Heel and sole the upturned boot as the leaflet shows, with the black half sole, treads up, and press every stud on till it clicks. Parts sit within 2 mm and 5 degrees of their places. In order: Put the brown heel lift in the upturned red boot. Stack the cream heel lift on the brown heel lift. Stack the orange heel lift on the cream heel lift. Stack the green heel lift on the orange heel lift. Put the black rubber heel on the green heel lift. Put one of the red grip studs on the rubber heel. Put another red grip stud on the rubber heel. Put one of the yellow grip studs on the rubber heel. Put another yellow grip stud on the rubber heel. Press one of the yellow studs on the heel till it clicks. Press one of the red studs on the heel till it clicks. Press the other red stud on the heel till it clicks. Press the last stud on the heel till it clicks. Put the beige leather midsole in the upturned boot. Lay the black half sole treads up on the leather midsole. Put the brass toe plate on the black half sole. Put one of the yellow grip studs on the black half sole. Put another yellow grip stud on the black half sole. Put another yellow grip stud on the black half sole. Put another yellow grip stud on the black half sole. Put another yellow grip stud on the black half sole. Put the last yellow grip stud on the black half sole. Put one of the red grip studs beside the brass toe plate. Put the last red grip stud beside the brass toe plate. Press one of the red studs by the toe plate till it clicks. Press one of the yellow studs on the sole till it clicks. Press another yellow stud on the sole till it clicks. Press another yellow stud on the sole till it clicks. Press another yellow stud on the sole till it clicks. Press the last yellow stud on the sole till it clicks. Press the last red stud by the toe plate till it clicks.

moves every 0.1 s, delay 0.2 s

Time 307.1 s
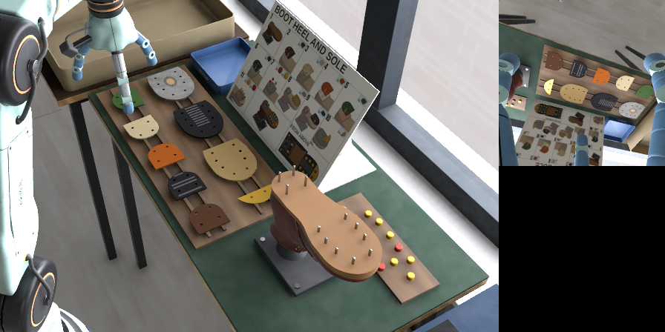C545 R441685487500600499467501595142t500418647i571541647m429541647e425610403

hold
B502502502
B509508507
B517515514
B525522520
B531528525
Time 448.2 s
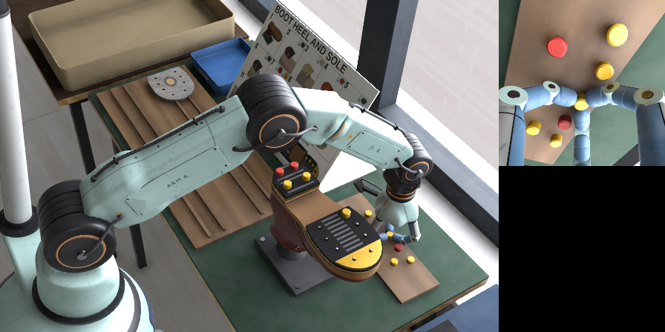C545 R579784471501600500591499542012t500485631i512507632m488507632e509673450

hold
R500491500
R500478499
R499461498
R498450496
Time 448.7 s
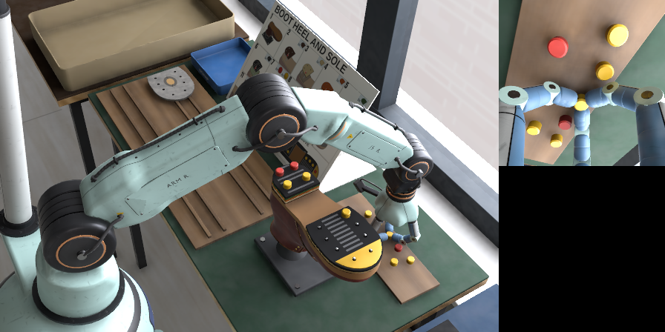C545 R579782471501600500591499542011t500486631i511506631m489507631e508672450

R494442492
R490440489
R485439486
R480441482
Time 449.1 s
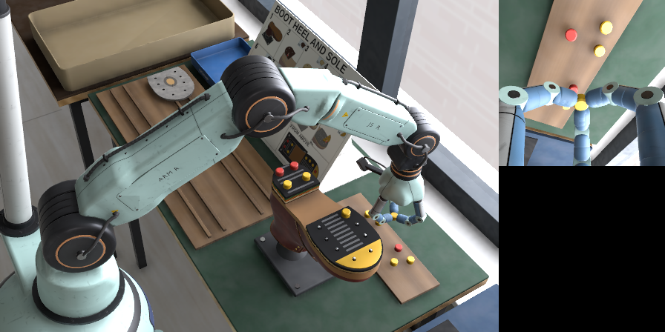C545 R578762469501600500591499542011t500486631i511506631m489507631e502660448

R474446478
R469451475
R463457471
R458464467
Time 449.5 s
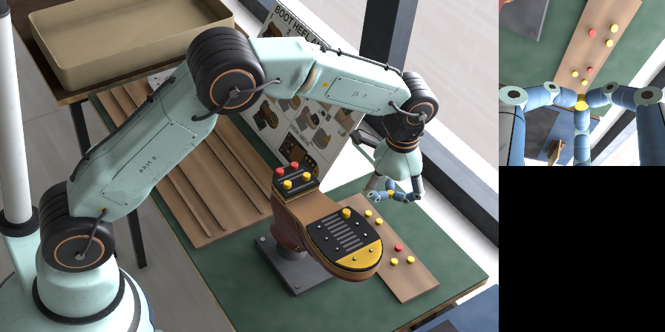C545 R569737461501600501591498542011t500486631i511506631m489507631e489643442

R453474464
R451484463
R452496465
R457507469i494495496m506495496
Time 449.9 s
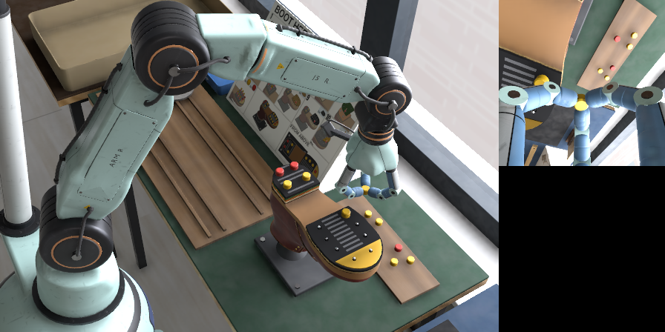C545 R552721448502600501591498542011t500486631i511506631m489507631e470628435

R470514478
R483516488
R493511495
hold
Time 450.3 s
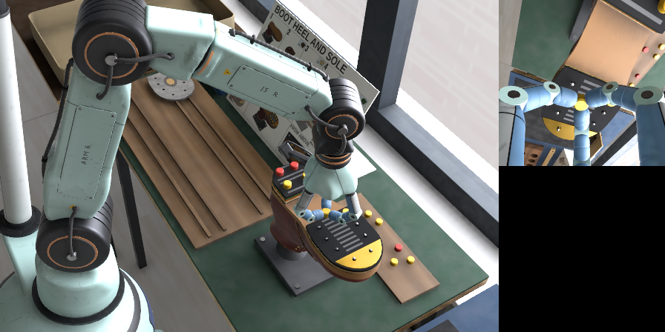C545 R534722435501600501591498542011t500486631i511506631m488506631e455622431

R499501500
hold
hold
R501502500500500501500
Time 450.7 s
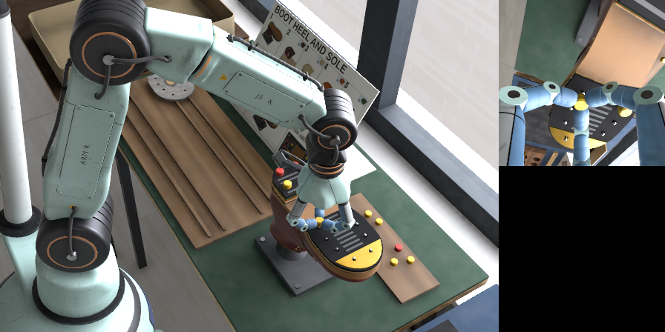C545 R532725434501600500591499542011t500486631i511506631m488506631e455622431

R501504501499500501500
R501505501
R500506500
R500506500
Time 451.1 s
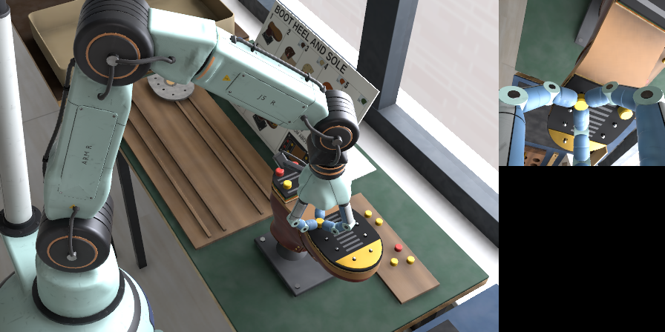C545 R533726434500600500591500542011t500486631i511506631m488506631e456622431

R500505500
R500503500
hold
hold
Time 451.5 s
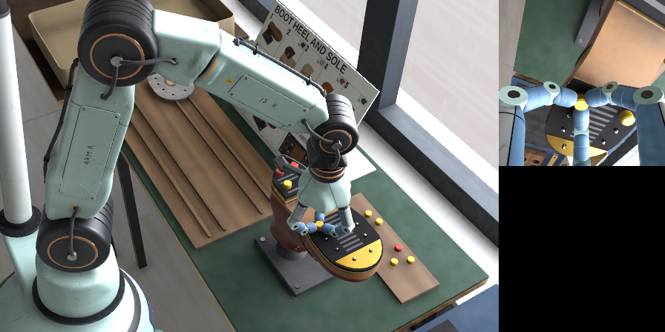C545 R533729434500600500591500542011t500486631i512506631m488506631e457623431

Rt500504498i495497497m505497497
Rt500501499i498499499m502499499
Rt500499500i501500500m499500500
Rt500497500i503501500m497501500
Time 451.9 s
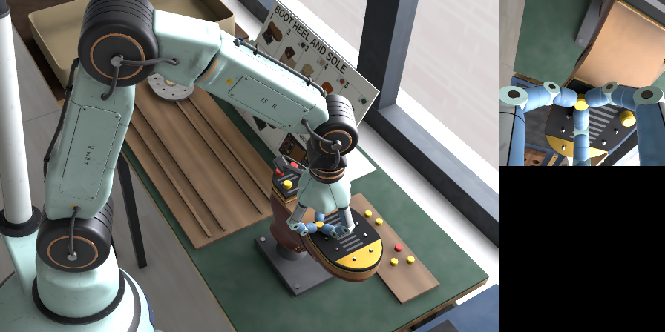C545 R533729434500600500591500542011t500485631i512506632m488506632e457623431

R500501500t500495500i504502500m496502500
Rt500496500
Rt500498500i503502500m497502500
Ri502502500m498502500
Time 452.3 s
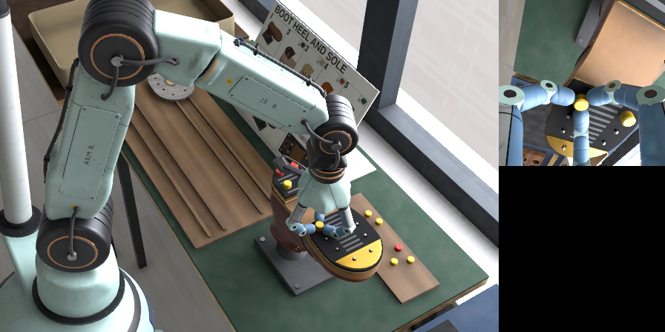C545 R533729434500600500591500542018t500482632i514507632m485508632e457623431

R500498500t500499501i502502501
R500491500m499502501
R502484502m499501501
R508482509500501500500i501501500
R516484519500503500500
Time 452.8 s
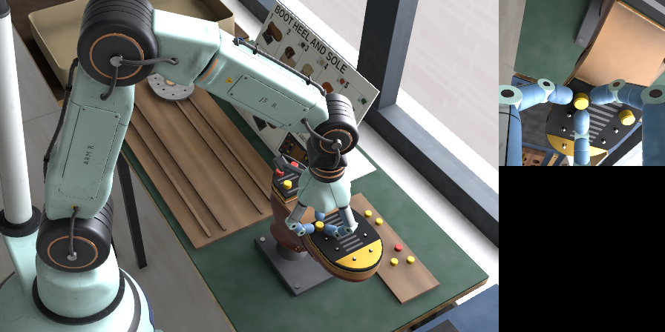C545 R532727434500600500591501542024t500480632i517510632m483510632e456622431

R528492531500505500500
R536500540501508500500
R540510544501510500500
R540518545501511500500
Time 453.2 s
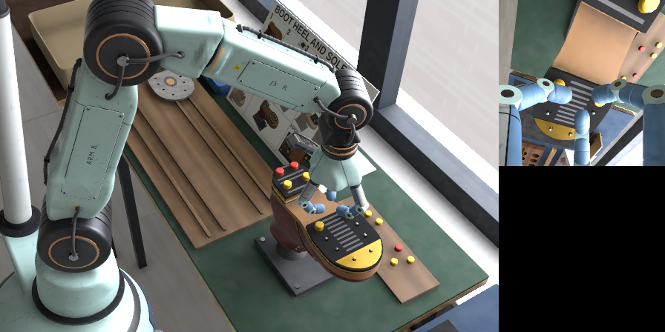C545 R537721440500600499592500539025t500479633i518510632m482510633e460624432

R539526544501511500500
R537532541500511499500
R534539537500511499500
R529544533501510499500
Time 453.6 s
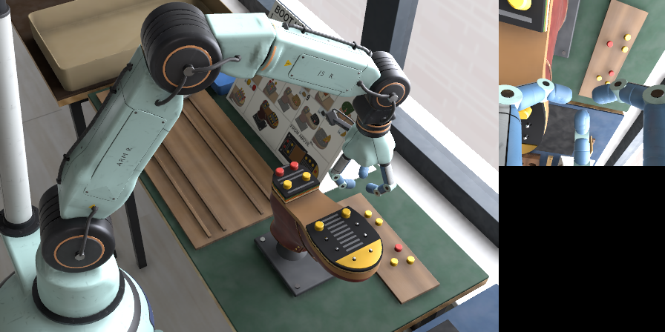C545 R556728461499600500597501523025t500479633i518511632m482510633e478634440

R525551528501511499500
R521555523501511499500
R515557516501510499500
R510554511501508499500
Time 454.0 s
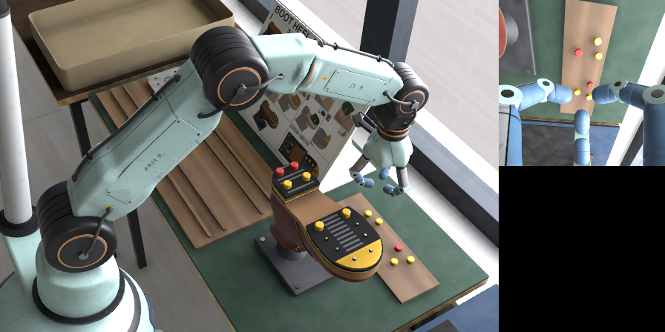C545 R569747475499600499600502507025t500479633i518511632m482510633e494651449

R505543505501505498500
R502532502
R500516500501501499500
hold
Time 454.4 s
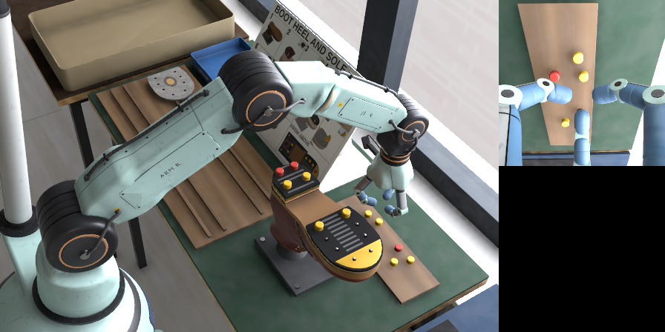C545 R574769480499600499600501495025t500479633i518511632m482510633e503665454

hold
hold
R501512500
R502524500499500500500
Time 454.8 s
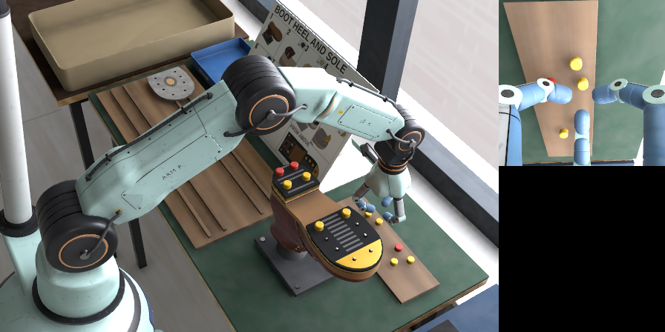C545 R574773480500600500600500494025t500479633i518511632m482510633e504666454

R502526500
R500522500
R499513500
R500504500
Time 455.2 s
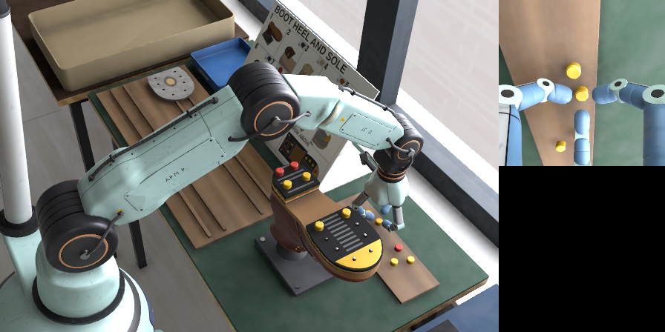C545 R575781480499600499600500494025t500479633i518511632m482510633e506671455

hold
Rt500505501i496498501m504498501
hold
Rm504498500
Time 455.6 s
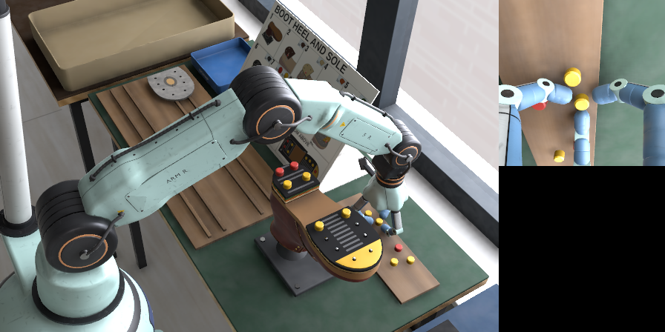C545 R575783480500600499600500494025t500480632i518510632m482510632e507673455

Rt500504500i496497500m504497500
Rt500504500i496497500m504497500
Ri496497500m504498500
Rt500500499i498499499m502499499
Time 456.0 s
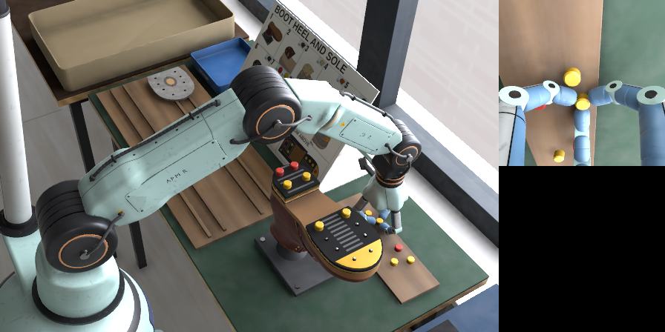C545 R575783480500600500600500494015t500485632i514508632m486508632e507672455

Rt500502497i495497496m505497496
R500503500500500500500t500505495i492496493m508496493
Rm508496494
Rt500505497i492496495
Rt500504498i493496496
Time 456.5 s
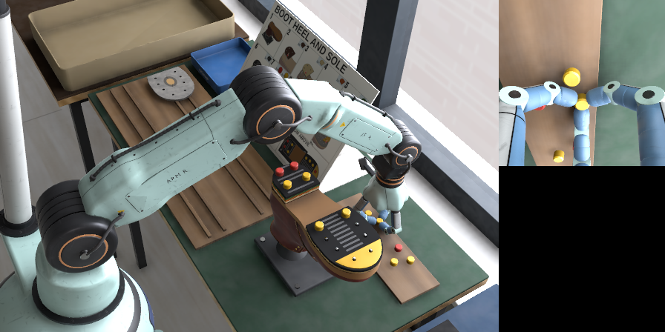C545 R575784480500600500600500494011t500486631i512507631m488506631e507673455

hold
hold
R499490499
R499477498500499500500
R500461493500497500500
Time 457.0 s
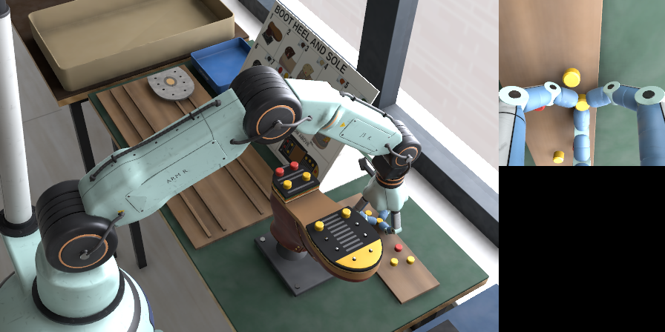C545 R575784480500600500600500494011t500486631i512507631m489506631e507673455

R500451488500495500500
R499442483500492500500
R496441479500490501500
R493440474500489501500
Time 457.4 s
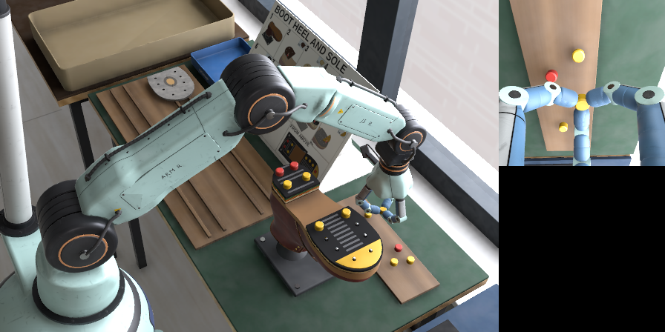C545 R575768477501600500600499499011t500486631i512507631m489506631e502663452

R490442471499489500500
R485446467499489500500
R481451464499490501500
R475457458499490501500
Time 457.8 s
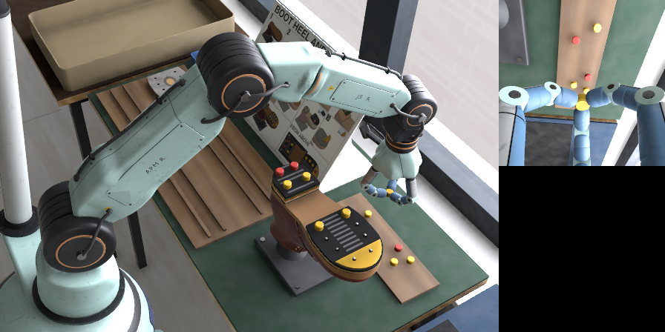C545 R572743467501600500599499514011t500486631i512507631m489506631e493648445

R471467455499489501500
R467480455499490501500
R467493459500492501500
R475504471
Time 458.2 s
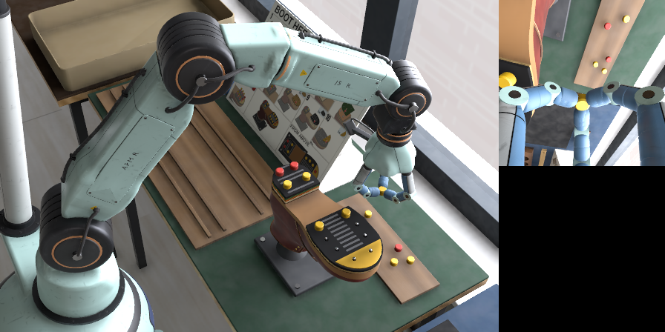C545 R562724450501600500595499530011t500486631i512507631m489506631e479634436

R483511481499498501500
R492509491
hold
hold
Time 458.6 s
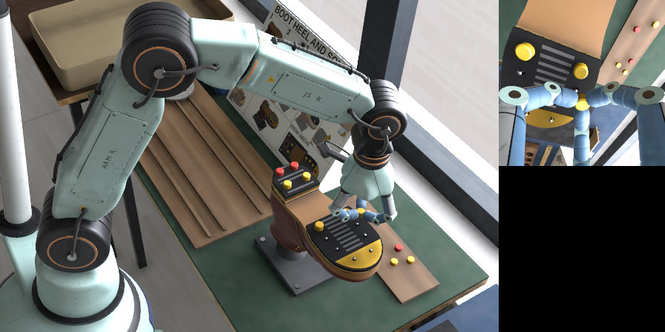C545 R550724436501600500593499537011t500486631i512507631m489506631e470628432

hold
R501502501
R500504500
R500506500
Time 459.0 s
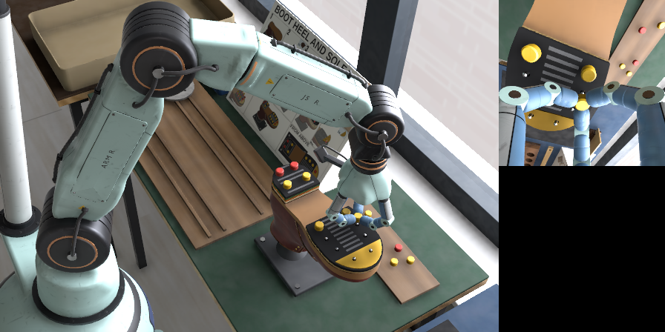C545 R550725436500600500593500537011t500486631i512507631m489506631e470628432

R500507500
R500508500
R500506500
R500503500
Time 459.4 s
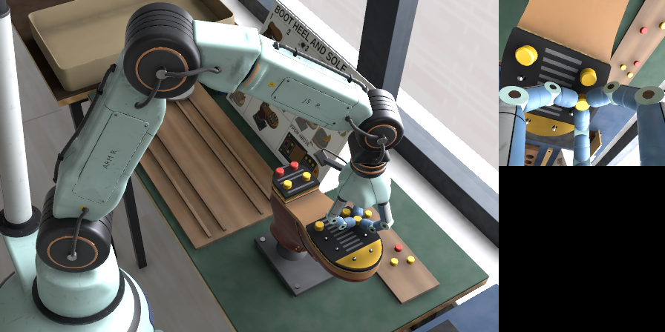C545 R550728436500600500593500537011t500486631i512507631m489506631e470628432

hold
R500501500
hold
Rt500503498i494496496m505497497
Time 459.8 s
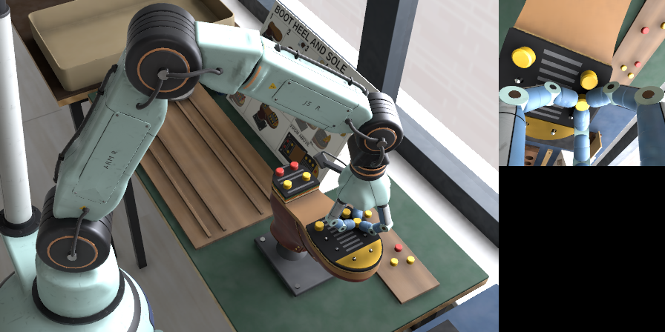C545 R550729436500600500593500537011t500486631i512507631m489506631e471629432

Rt500501499i498499499m502499499
Rt500499500i501500500m499500500
Rt500497500i503502500m497502500
Rt500496500i504502500m496502500
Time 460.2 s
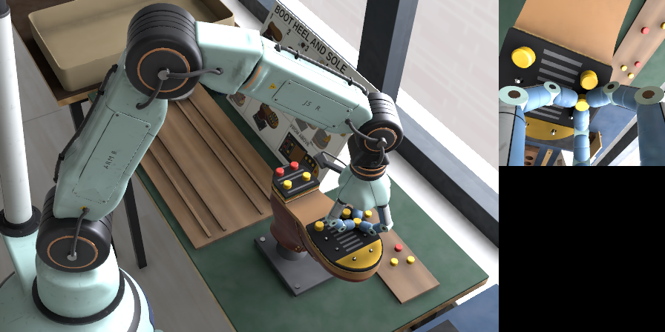C545 R550729436500600500593500537012t500486631i512507631m488506631e471629432

Rm497502500
hold
Rt500498500
R500499500i502501500m499501500
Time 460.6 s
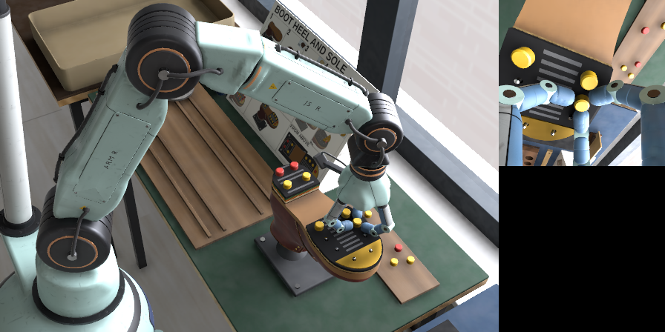C545 R550729436500600500593500537020t500482631i516509631m484508631e471629432

R500492501
R501485503t500499501i501501501
R506484512i501501501m499501501
R513487525t500499501m499501501
R520496540t500499501
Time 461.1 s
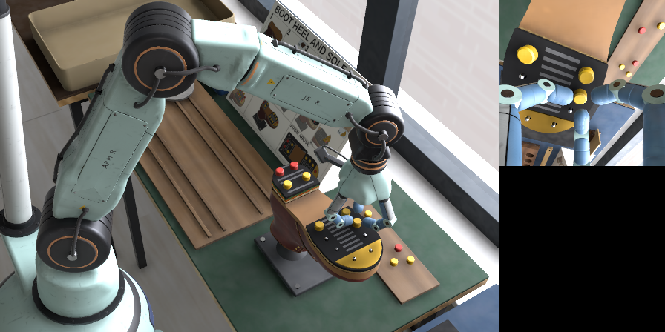C545 R550725437500600500593500537023t500480631i517510632m483509631e470628432

R525505552m499501501
R526518556501501500500
R523530554
R519540549
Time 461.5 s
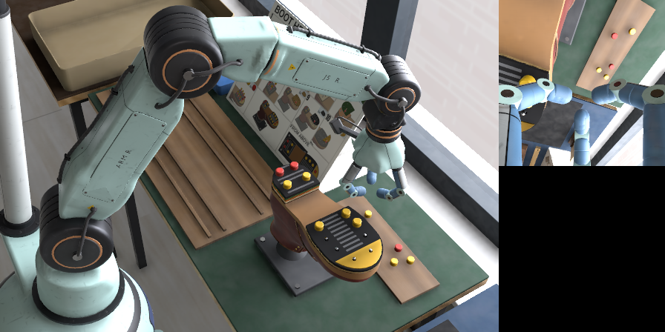C545 R559725455500600499593500537025t500479632i518510632m483510632e477633437

R517548545
R513554538
R509559532501501499500
R505559524
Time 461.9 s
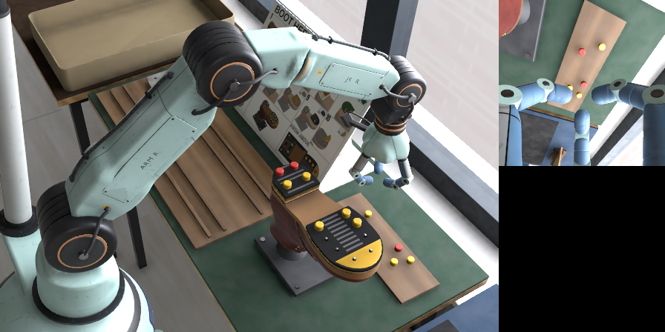C545 R567743476499600499593501537025t500479633i518510632m482510633e490646447

R502556518
R500545510
R500530505
R500516502
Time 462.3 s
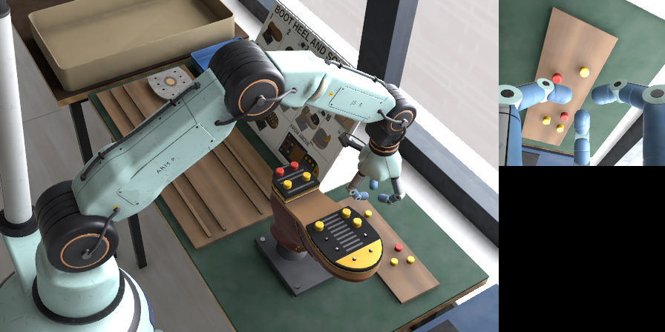C545 R569767485500600500593501536025t500479633i518510632m482510633e499660455

R500506500500500500500
hold
hold
hold
hold
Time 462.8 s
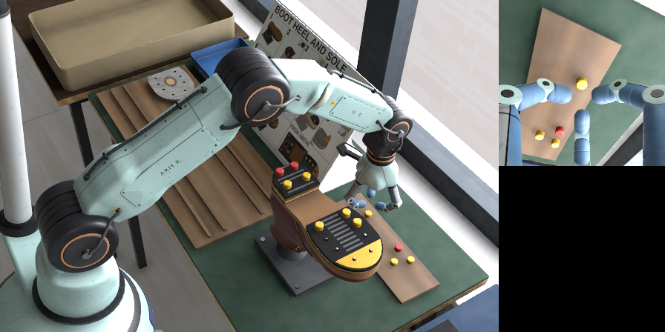C545 R569773486500600500593500536025t500479633i518510632m482510633e501664457

R500512500
R500524500
R500527500
R500522500
R500513500
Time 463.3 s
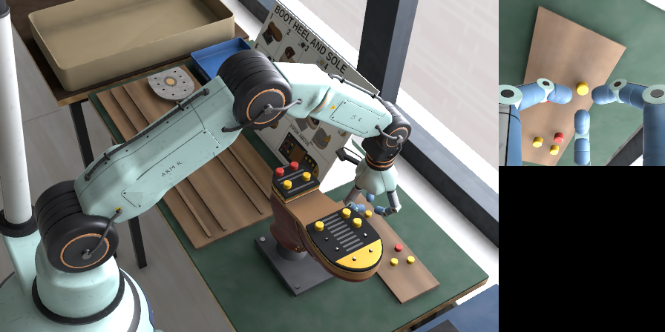C545 R569778486500600500593500536025t500479633i518510632m482510633e503667458

hold
Rt500505501i496498501m504498501
hold
hold
